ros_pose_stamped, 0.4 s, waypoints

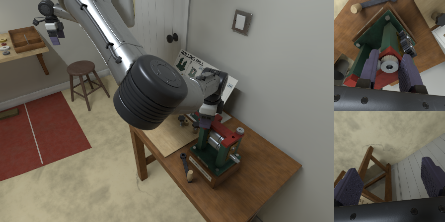R 392 -400 289, 0 0 -100, 0 -100 0, 94. L -318 330 250, 0 0 -100, -37 -93 0, 34. Base. Camera -116 827 767, -9 -73 -67, -99 11 0
right_pose: {position: {x: 0.3917, y: -0.3998, z: 0.2885}, orientation: {x: -1.000, y: 0.000, z: 0.000, w: 0.000}}
right_gripper: {position: 0.0940}
left_pose: {position: {x: -0.3183, y: 0.3304, z: 0.2497}, orientation: {x: -0.982, y: 0.191, z: -0.001, w: 0.002}}
left_gripper: {position: 0.0340}
base: {forward: 0.0000, left: 0.0000, turn_left: 0.000}

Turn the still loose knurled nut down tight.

right_pose: {position: {x: 0.3917, y: -0.3997, z: 0.2885}, orientation: {x: -1.000, y: 0.000, z: 0.000, w: 0.000}}
left_pose: {position: {x: -0.3189, y: 0.3307, z: 0.2499}, orientation: {x: -0.982, y: 0.189, z: -0.001, w: 0.002}}
left_gripper: {position: 0.0000}
